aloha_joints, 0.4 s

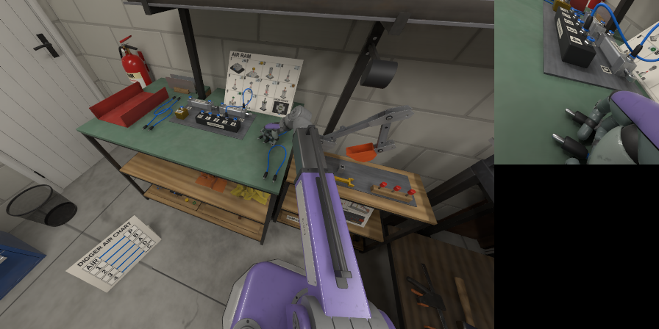R joints -18 98 152 33 -75 -39, 660 318 816, -15 11 -98, 52 86 2, 9, tips 18 27 104, 18 67 105, 6 36 87, -9 31 79, -18 32 70. Torso joints 419. Base. Head 20 50. Camera 28 198 1394, 60 22 -77, 34 -94 0
[-0.311, 1.714, 0.152, 0.568, -1.317, -0.686, 0.10, 0.018, 0.027, 0.104, 0.018, 0.067, 0.105, 0.006, 0.036, 0.087, -0.009, 0.031, 0.079, -0.018, 0.032, 0.070, 0.419, 0.000, 0.000, 0.000, 0.350, 0.874]

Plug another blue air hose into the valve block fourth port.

[-0.309, 1.712, 0.152, 0.574, -1.312, -0.691, 0.01, 0.018, 0.032, 0.104, 0.018, 0.059, 0.104, 0.007, 0.036, 0.087, -0.009, 0.031, 0.077, -0.018, 0.033, 0.070, 0.418, 0.000, 0.000, 0.000, 0.350, 0.873]
